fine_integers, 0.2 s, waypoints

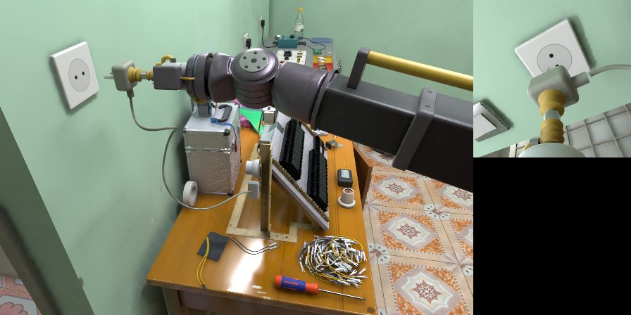R 742 442 1253, 70 71 0, -18 18 -97, 0. Camera 232 573 1415, 72 -44 -54, -54 -84 -4
74236,44162,125251,-13777,7883,-4068,0

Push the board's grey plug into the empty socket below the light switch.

75965,46448,125223,-13694,7996,-4070,0
